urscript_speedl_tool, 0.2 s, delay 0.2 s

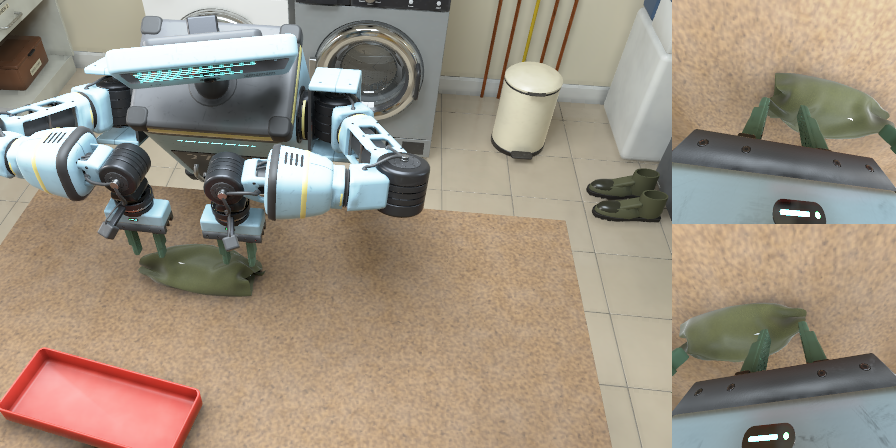R -367 908 843, 0 100 1, -99 0 13, 40. L -185 908 819, 1 100 1, -99 0 12, 40. Base. Camera 995, 0 70 71, 100 -1 0

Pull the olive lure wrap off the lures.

speedl(in_tool([0.000, 0.000, 0.000, 0.00, 0.00, 0.00]), a=5) # right
rq_move(162) # right
speedl(in_tool([0.000, 0.000, 0.000, 0.00, 0.00, 0.00]), a=5) # left
rq_move(162) # left
set_base([-0.146, -0.001, -0.01])
